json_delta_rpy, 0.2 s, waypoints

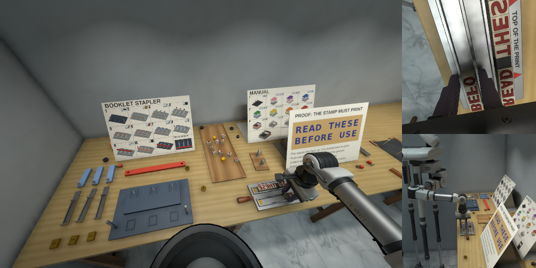R 527 -326 842, 0 0 -100, 97 26 0, 28. Base. Camera 252 7 1419, 72 6 -69, 8 -100 0

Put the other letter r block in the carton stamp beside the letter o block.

{"arm": {"position": {"x": 1.0, "y": 0.6, "z": 13.7}, "rotation": {"roll": 0.1, "pitch": 0.0, "yaw": 0.0}}, "base": {"forward": -0.1, "left": 0.0, "turn_left": 0.0}}
